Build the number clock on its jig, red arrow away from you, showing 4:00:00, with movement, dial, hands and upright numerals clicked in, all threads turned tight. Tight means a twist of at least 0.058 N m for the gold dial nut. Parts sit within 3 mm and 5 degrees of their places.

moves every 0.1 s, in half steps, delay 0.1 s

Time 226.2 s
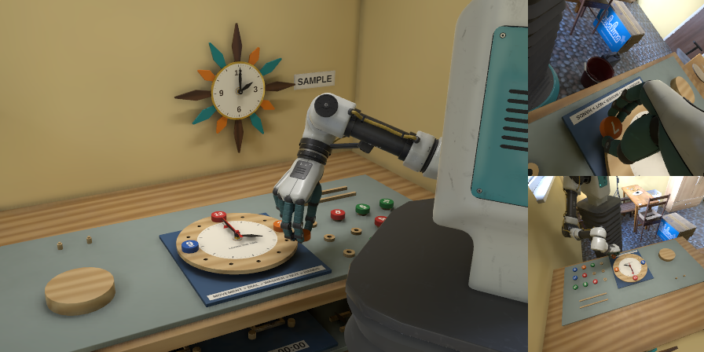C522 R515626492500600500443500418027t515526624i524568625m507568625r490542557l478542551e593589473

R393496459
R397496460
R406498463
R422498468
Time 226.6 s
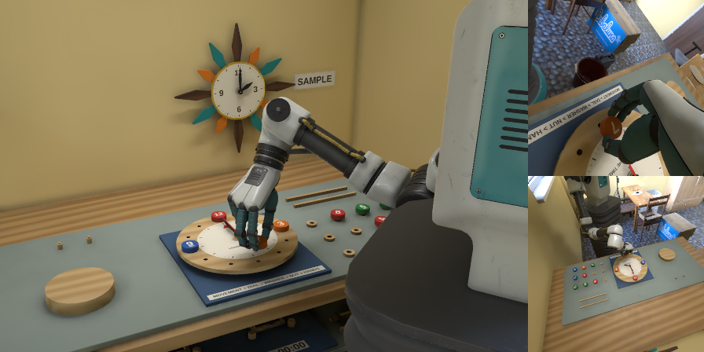C522 R494626484501600500443500418027t515526624i524568625m507568625r490543556l478542551e566595461

R454498479
R484496491
hold
R502496499
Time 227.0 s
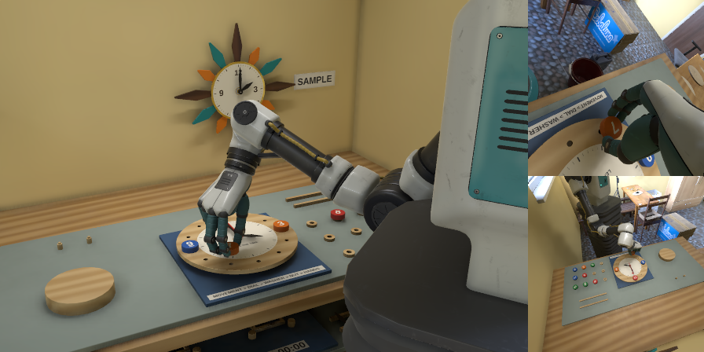C522 R483626480501600500443500418027t515526624i524568625m507568625r490543556l478542551e555594455

hold
R499504496
R501514496499502502500
R503522497499504502500
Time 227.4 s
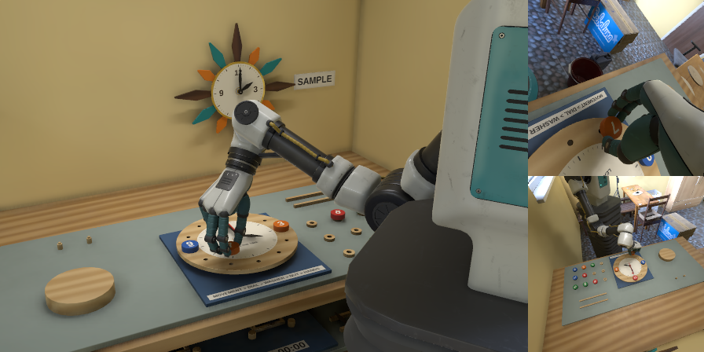C522 R484626480500600500443500418027t515526624i524568625m507568625r490543556l478542551e555594455

R502522499
R502516499
R501508498
R501506496
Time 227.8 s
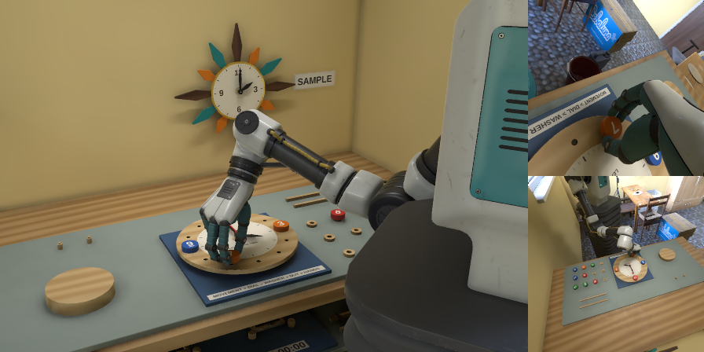C522 R484631480500600500442499419027t515526624i524568625m507568625r490543556l478542551e556595454

R499506496502500501500
R501504496
R501500498
hold
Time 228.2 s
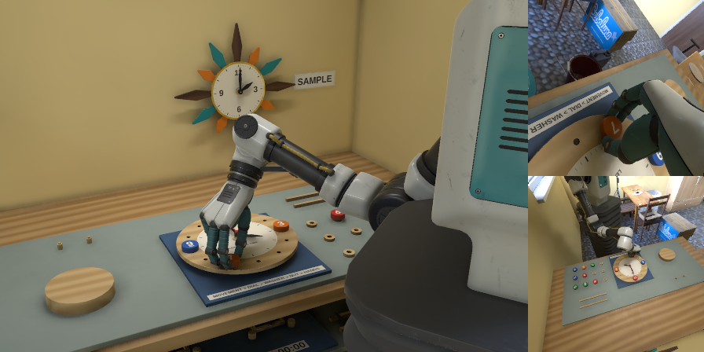C522 R484632480499600500442500419027t515526624i524568625m507568625r490543556l478542551e557596454

hold
Rt500505499i500497499m500498499
Rt500499500i500499500m500499500
Rt500498500i500502500m500502500
Rt500496500i500504500m500504500
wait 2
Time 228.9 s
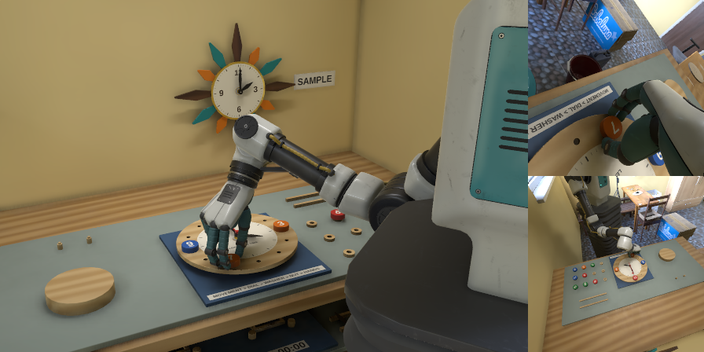C522 R484633480499600500442500419033t515523624i524571625m507571625r490543556l478542551e557595454

Rr500497503l500499501
Rt500499500m500501500r500498506l501498505
R501494496i500501500r500499505l500498504
R501490496r500500503
R501482498t500499500r500500502l500499505
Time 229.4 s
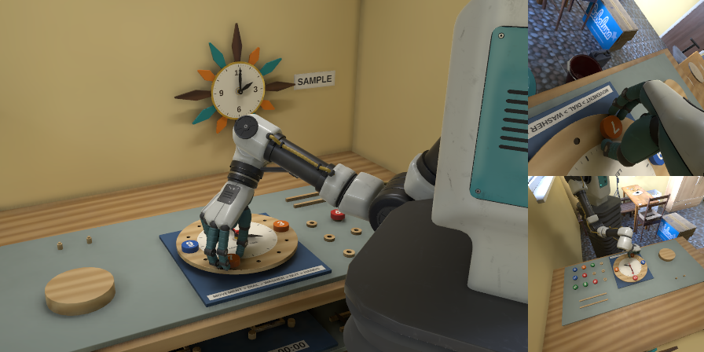C522 R484632480499600500442500419036t515521624i524573625m507573625r490540561l478540554e557596454

R501474498r500500502
R501476498r500500502
Rr500500502
R501494498r500500502
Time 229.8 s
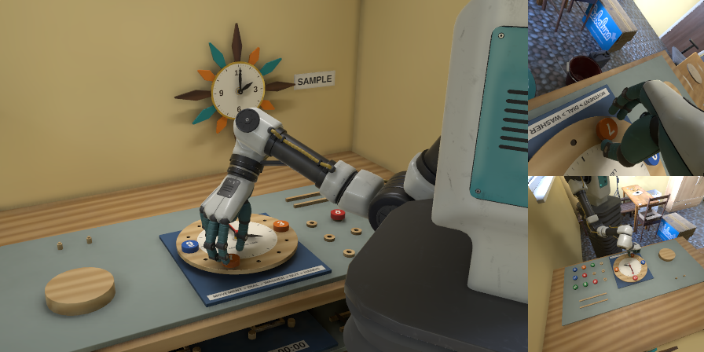C522 R484629480499600500442500419038t515521624i524573625m507573625r490541563l478539559e557595454

Rr500500502
hold
R502496499500498500500
R506496510500484500500
R509498521500470500500
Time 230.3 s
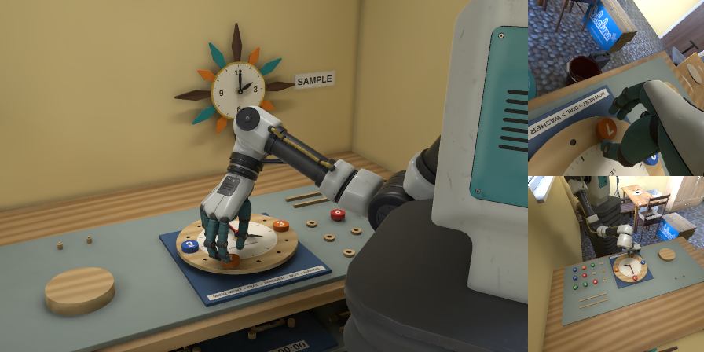C522 R484629480499600500443500418038t515521624i524573625m507573625r490540565l478539559e556595454

R509498527500462500500
R509498526500462500500
R508500515500474500500
R505506504
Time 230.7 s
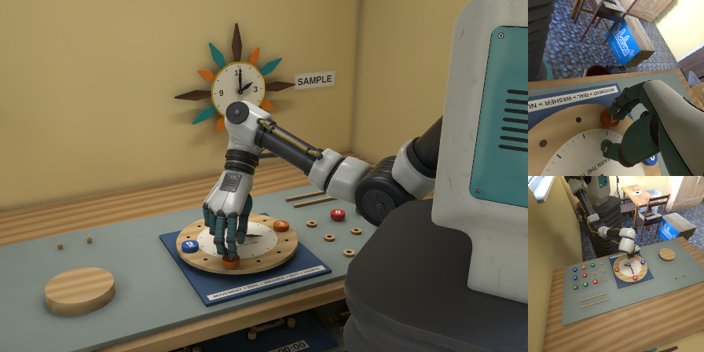C522 R486629486499600500464500407038t515521624i524573625m507573625r490540566l478539559e552591459

R502512499
R501516496
R501522498
R501526498i499501501
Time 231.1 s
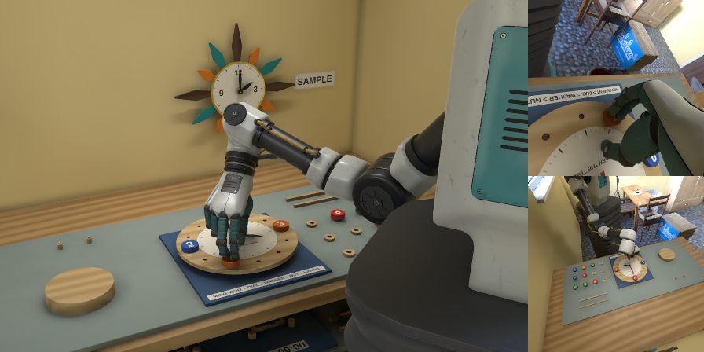C522 R486630486499600500467499406037t515521624i524572624m507572624r490540566l478539559e551590460

R500526500m499501502
R502522501m499502502
R502502501i499502502
R502482501i500503502m500503502
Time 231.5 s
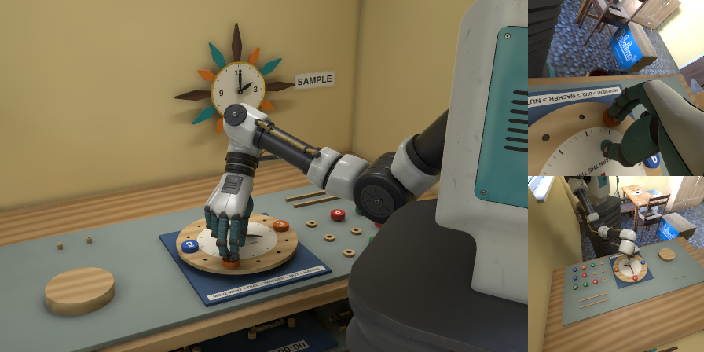C522 R486630486498600499467498406036t515521624i524572625m506572625r490540566l478539559e550589461

R500478500
hold
Ri500499499m500499499
hold
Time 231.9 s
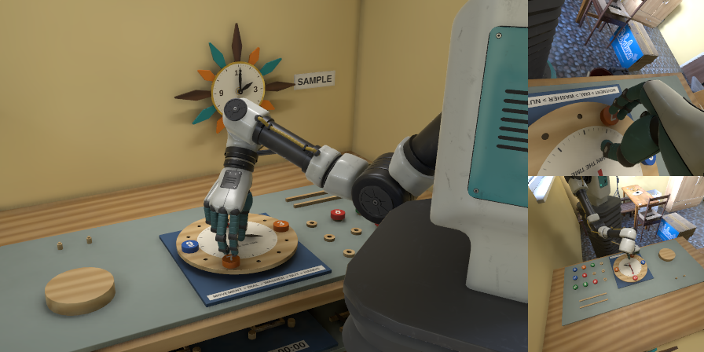C522 R486628487499600500466500406039t515521624i524575626m506574626r490540566l478539559e551590461

hold
hold
R523494521500508500500t500496501i500503500m500504500
R547490547500518500500
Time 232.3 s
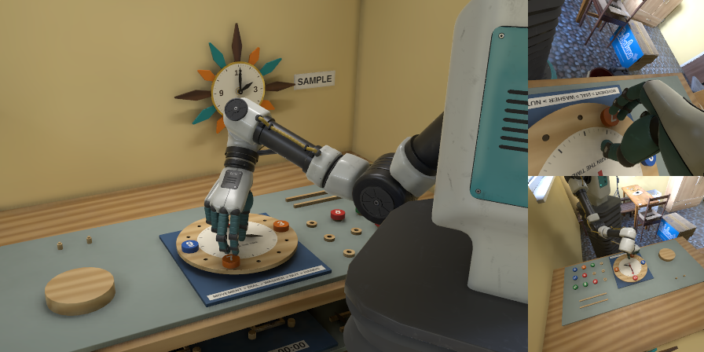C522 R486628486499600500466500406038t515521624i523573625m506573625r490540566l478539559e551590460

R574492571500528500500i500503500
R582494577500532500500
R585496580500534500500
R583496580500532500500
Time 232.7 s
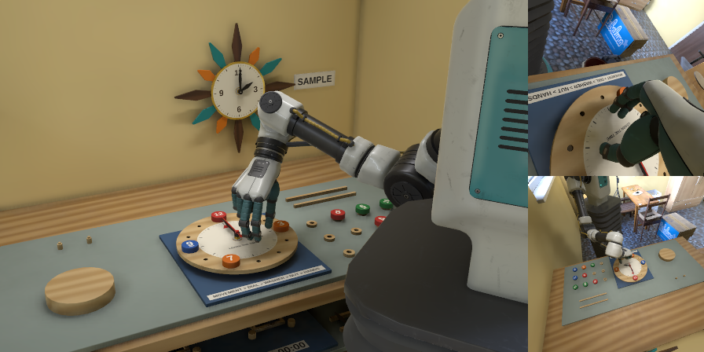C522 R500627500500600500449500414045t514517625i524577625m506577625r490540566l478539559e566589470

R583498580500532500500
R582496579502532501500
R583496580502534501500
R583496580500534500500
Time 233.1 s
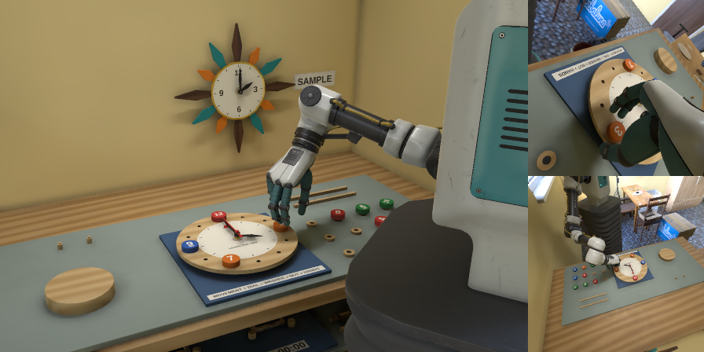C522 R516627517499600500431500427045t514517625i524577625m506577625r490540566l478539559e586583481

R585498582500534500500
R583498582500532500500
R582500579500532500500
R575506573500530500500
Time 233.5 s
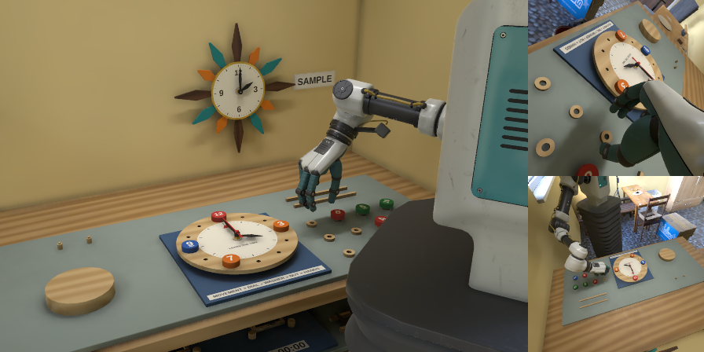C522 R533627533499600500417500445045t514517625i524577625m506577625r490540566l478539559e602571489

R554526551500522500500
R528544525
R509538507502504501500
hold
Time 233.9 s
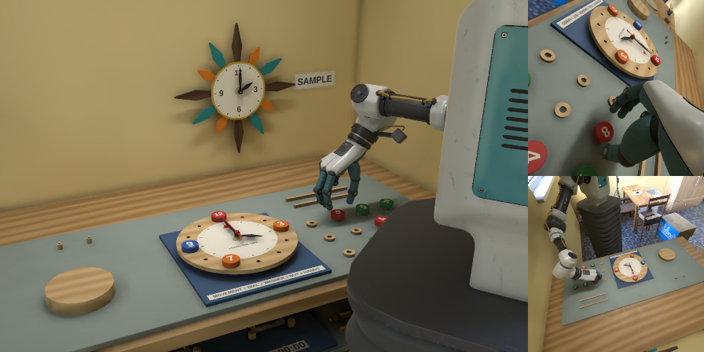C522 R543633543499600499410499456045t514517625i524577625m506577625r490540566l478539559e605567490

hold
hold
hold
R499514498t501508500i500494500m500494500
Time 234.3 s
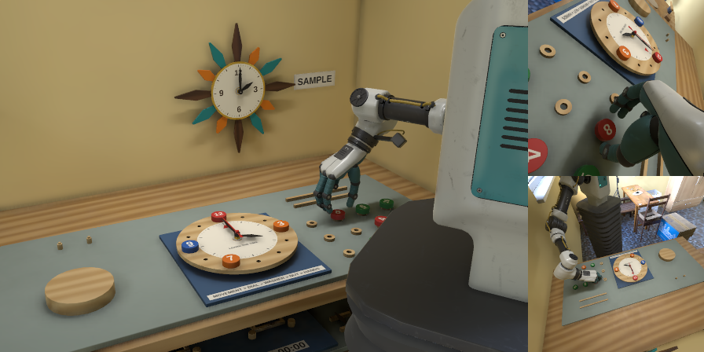C522 R543634543499600501410499457045t514517625i524577625m506577625r490540566l478539559e604568490

R499528498t501513500i500488500m500488500
R499524498t500507500i500488500m500488500
R499506498501500498500t500506500i500495500m500495500
R501498498t500504499i500499500
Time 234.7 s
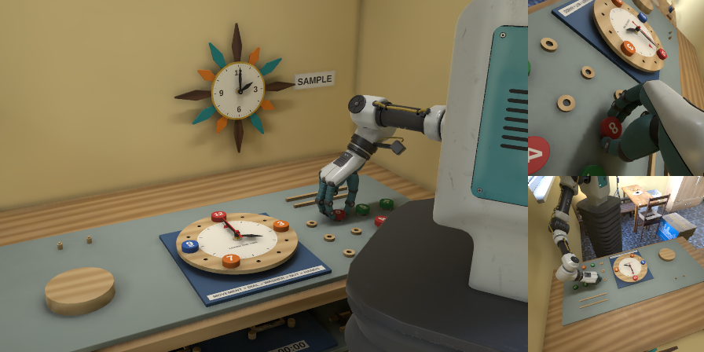C522 R543638543499600500410499457028t515524625i524567626m506567626r490540566l478539559e602571489

Rt501510498i500499499m500499499r500500499l501501499
Rt501514496i499496498m500496498r500500497l501501497
Ri499494498m500494497
R499492498i499493499m500493498r500500497
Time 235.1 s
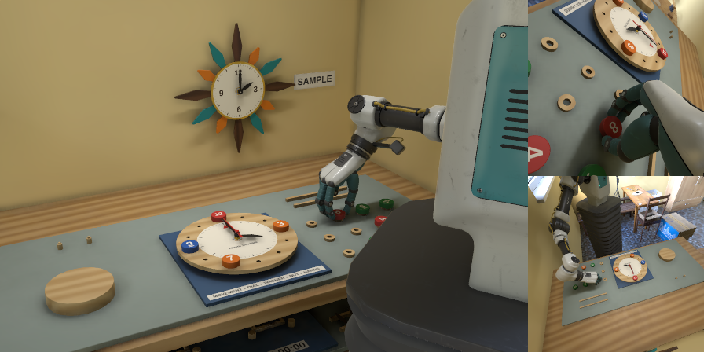C522 R543639543500600500410500457027t515527624i524569625m506569625r490540564l479539558e601571489

R499480496t501512497i499493499r500500497l500500498
R497452495l501500498
R489428488500498500500r500500497l501501498
R462432466498492499500r500500497l500501498
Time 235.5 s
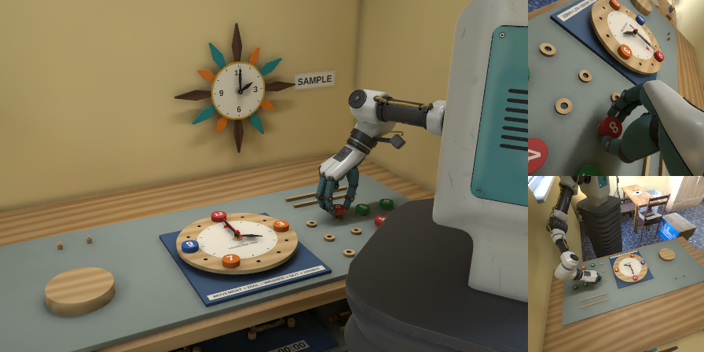C522 R542633543500600501410500457027t515526624i524568626m506568626r490540561l479540555e604569490

R433456442498486499500
R413480426500482500500r500501497l500500498
R406490421500480500500
R406496421500480500500l500501498
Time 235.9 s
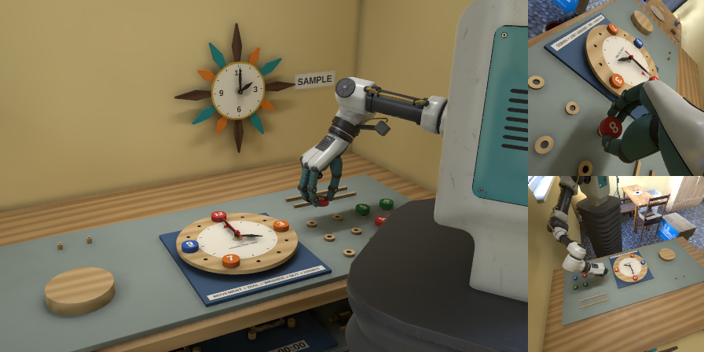C522 R529626532500600500415500448027t515526624i524568626m506568626r491541557l479540553e603570489

R406496421499480502500
R408496422500482500500r499501499
R408496422500482500500
R408496422500480500500
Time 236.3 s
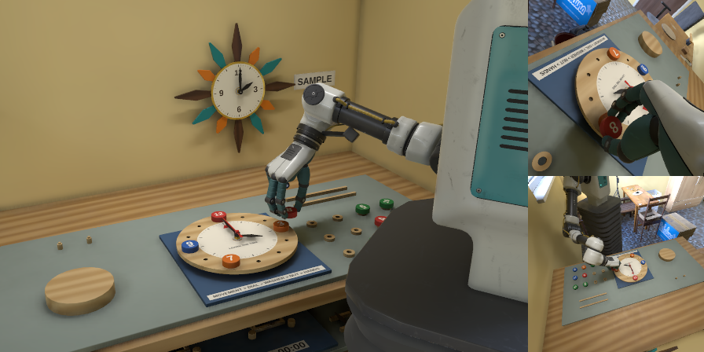C522 R511626517500600500422500437027t515526624i524568626m506568626r490542556l478541551e588582482

R408496420500480500500
R408496420500480500500
R408496422500482500500
R408496422500482500500
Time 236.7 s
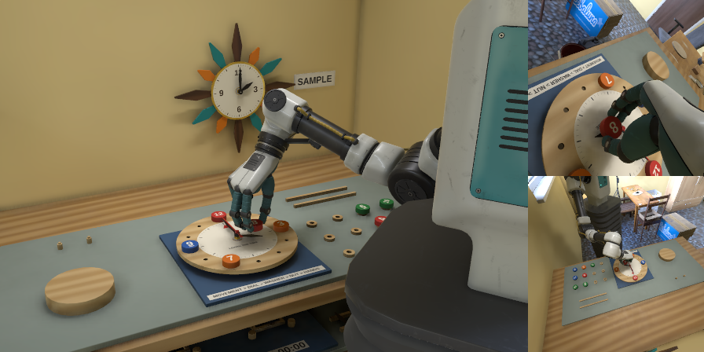C522 R492625502500600500431500427027t515526624i524568626m506568626r490542556l478542551e568589472

R410498423500482500500
R418498429500482500500
R430498439502484501500
R457498461
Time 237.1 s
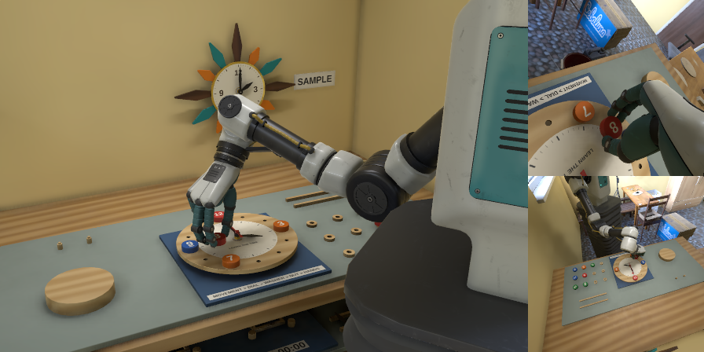C522 R475626488500600500441500419027t515526624i524568626m506568626r490542556l478542551e548588461

hold
R501496498500500500500
hold
hold
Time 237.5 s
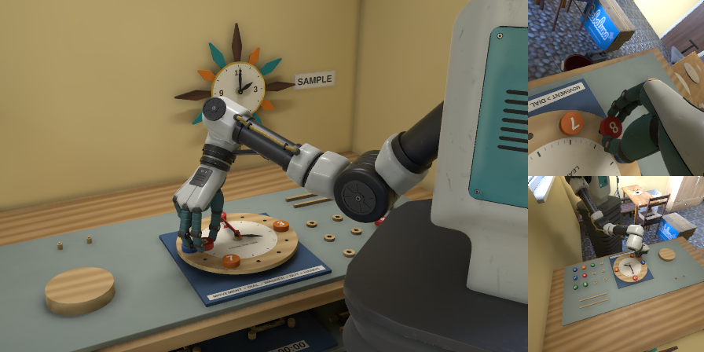C522 R471626485500600500443500418027t515526624i524568626m506568626r490542556l478542551e543587457

R501508496499502502500
R501518496499504502500
R502524499
R502520499500502500500
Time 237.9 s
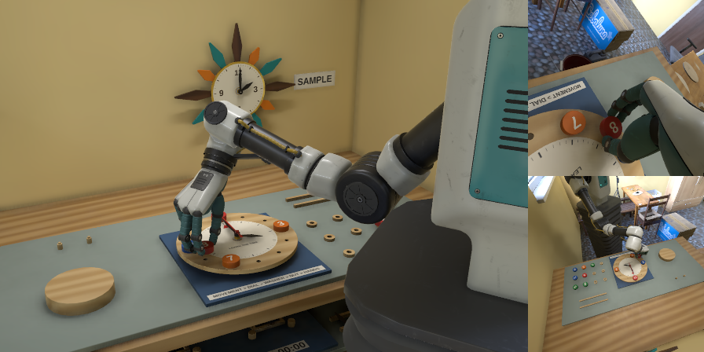C522 R471628484500600500442499419027t515526624i524568626m506568626r490542556l478542551e543587457

R501512498
R501506496
R501504498
R501506498
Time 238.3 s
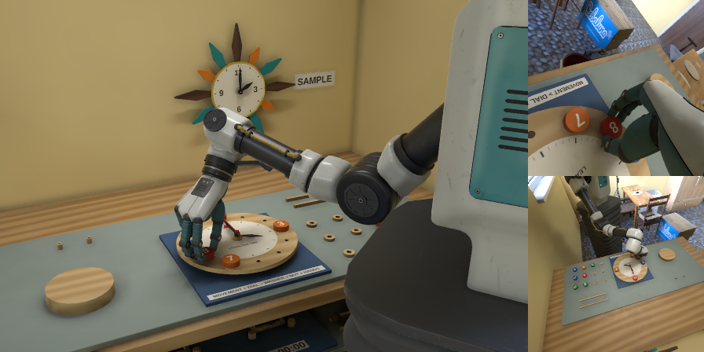C522 R471631485500600499441499419027t515526624i524568626m506568626r490542556l478542551e544588457

hold
hold
hold
Rt501509498i499495499m500495498r500501500
Rt500503500i500498500m500498500
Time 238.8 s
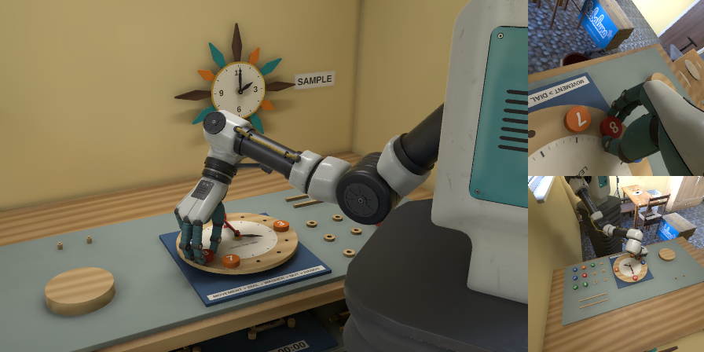C522 R471632485500600499441499419027t515527624i524568626m506568626r490542556l478542551e544588457

Rt500499500i500501500m500501500r500499500
Rt500497500i500503500m500503500r500499500
Rt500495500i500505500m500505500
Rt500495500i500505500m500505500r500500503l500499501
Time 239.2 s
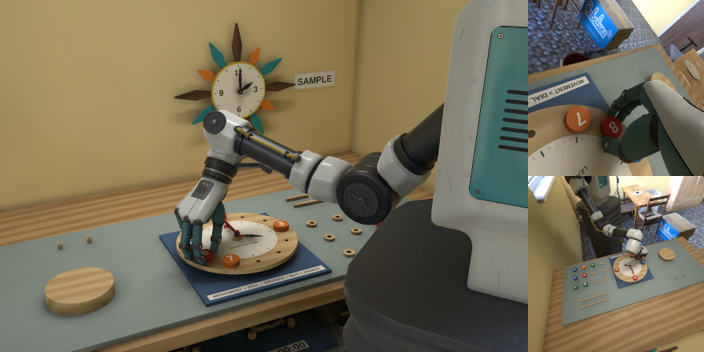C522 R471632485500600500441499419030t515525625i524570626m506570626r490542556l478542551e544588457

Ri500502500m500503500r500499503l501498505
Rr500499507l500499504
Rm500499500l500499503
R501492496r500500503l500500502
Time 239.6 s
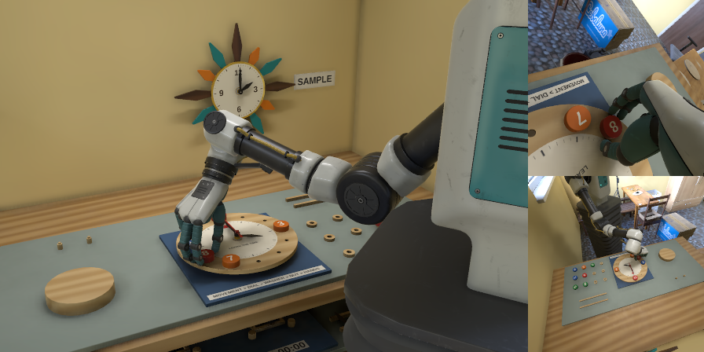C522 R471632485500600500441499419039t515520625i524574626m506574626r490541560l479540555e544588457

R501486496r500500502
R501478496r500500502l500500502
R501474498
R501480498r500500502l500500502
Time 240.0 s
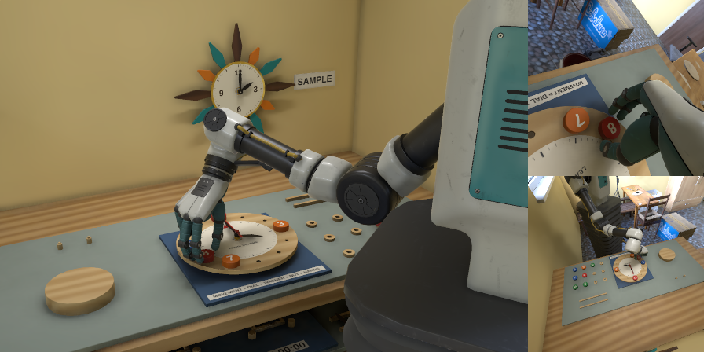C522 R471631485500600500441499419039t515520625i524574626m506573626r490540564l478540557e544588457

hold
Rl501500501
Rl501500501
hold
R507498504
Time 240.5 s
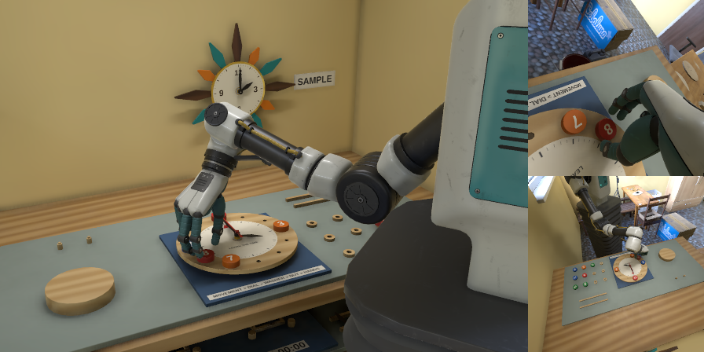C522 R471628485500600500441499419039t515520625i524574626m506573626r490540566l479540559e544587457

R517498519
R522498527
R519498522
R511500512
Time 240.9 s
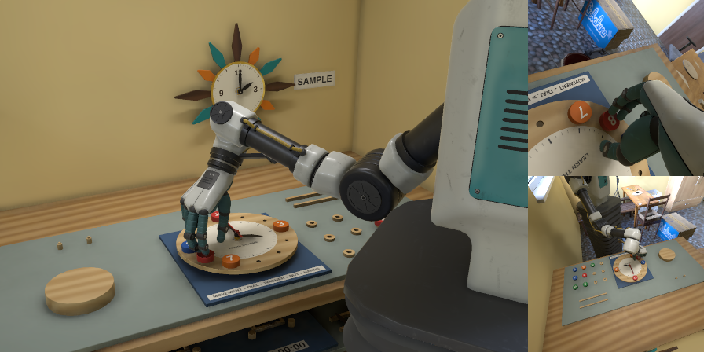C522 R474629489500600500441499419039t515520625i524574626m506573626r490540566l479540559e545587459

R505504504
R502508499
R501514496
R501520496m500501500
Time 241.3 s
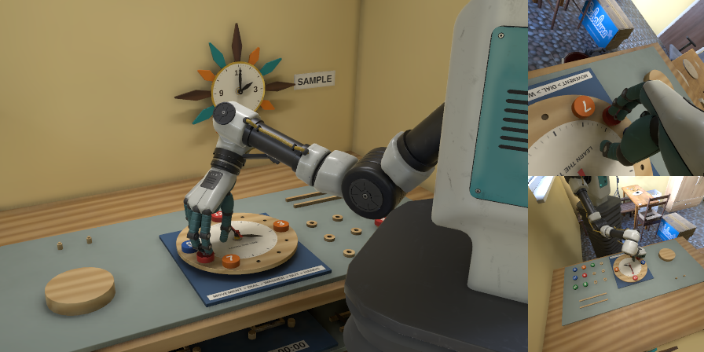C522 R475630490499600499441499419038t515520625i524573626m506573625r490540566l479540559e546587461

R502526499i500501500
R502528501
Rm500503501
R502512501
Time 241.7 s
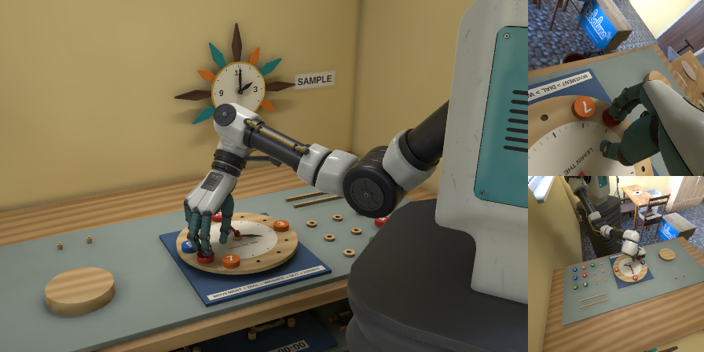C522 R475630489498600498442497419037t515520625i524572625m506571624r490540566l479540559e546587461

R502490501i499502501m500504501
R502478499i499502501
hold
Ri500499500m500499500
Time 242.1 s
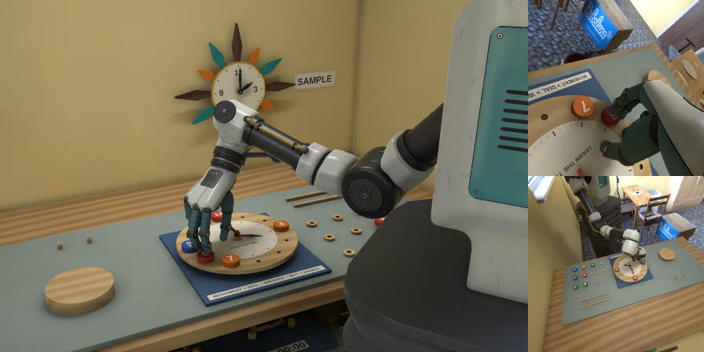C522 R475628490499600499441499419040t515520625i523574626m506575625r490540566l479540559e546587461

R502494494
hold
Rm500499500
hold
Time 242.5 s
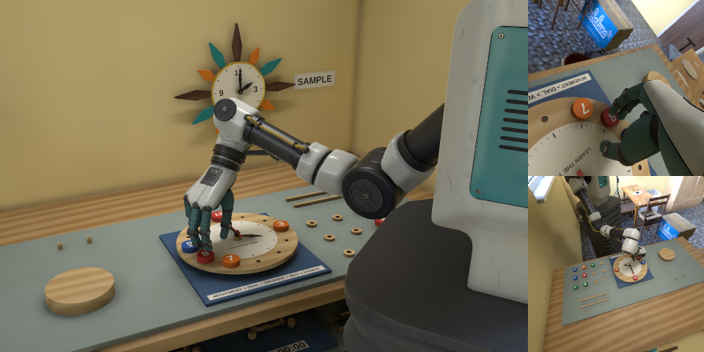C522 R475628490500600500441499419039t515520625i523573626m506574625r490540566l479540559e546587461

R517494507500498500500t500497500i500504500m500503500
R545490519500496500500
R576490534500492500500i500503500
R596494544500488500500
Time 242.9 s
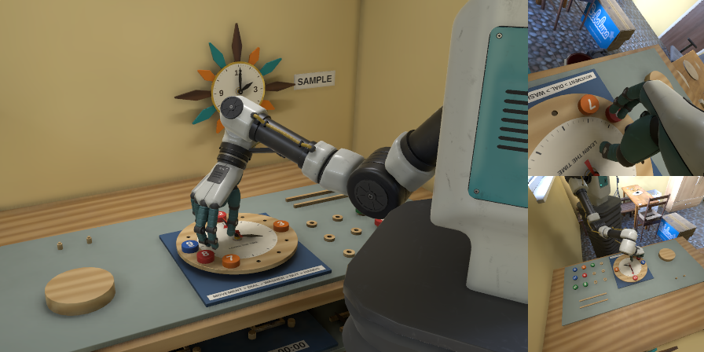C522 R480627492500600500443499418044t515518625i523577626m506576625r490540566l479540559e549588462

R605496548500488500500
R605496548500488500500
R603496548500488500500
R603496548500488500500
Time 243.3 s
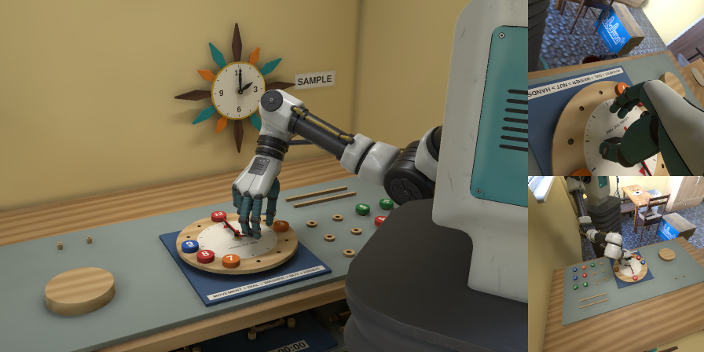C522 R501627502499600500450499413045t515517625i523577626m506577625r490540566l479540559e566588472

R603498546500488500500
R603498546500486500500
R605498548500486500500
R605496548500488500500
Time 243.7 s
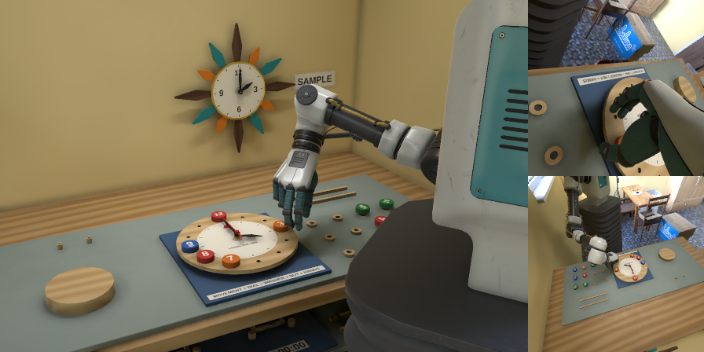C522 R521627512499600500458500409045t515517625i523577626m506577625r490540566l479540559e584583481

R605496548498488499500
R603496548500488500500
R603496548501488498500
R603496548501488498500
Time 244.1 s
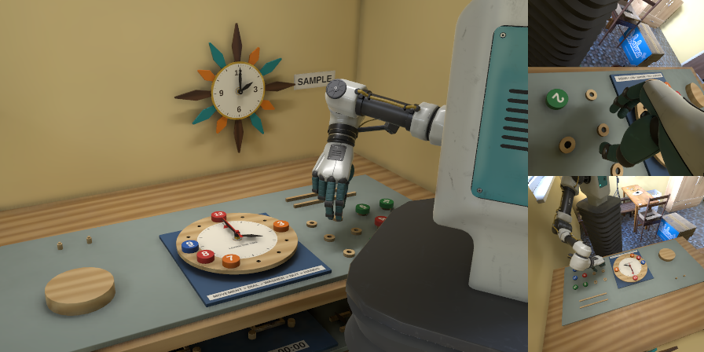C522 R542627522499600500465499406045t515517625i523577626m506577625r490540566l479540559e599574488

R603498548500488500500
R602502545500488500500
R581516535500490500500
R552538523501494498500
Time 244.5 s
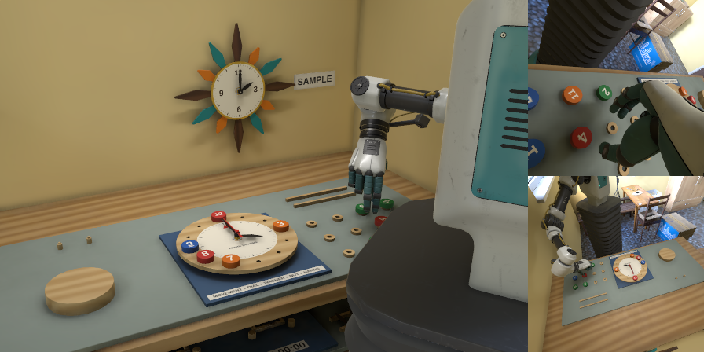C522 R562627532499600500473499404045t515517625i523577626m506577625r490540566l479540559e607565491

R521542506501496498500
R504524499
hold
hold
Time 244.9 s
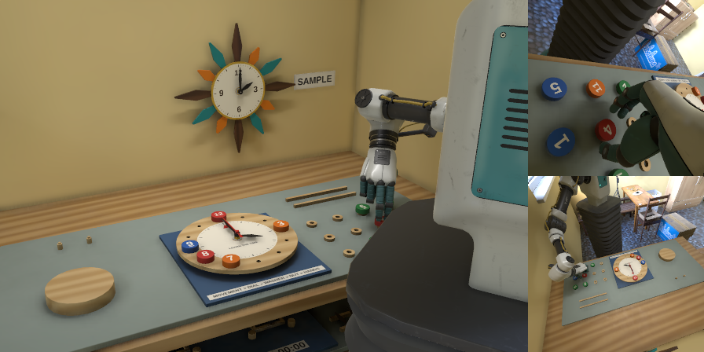C522 R567634534499600500476499403045t515517625i523577626m506577625r490540566l479540559e604567491

R499498496
R499500496t500507500i500494500m500494500
R499514496t500512500i500488500m500488500
R497526495t500503500i500499500m500499500
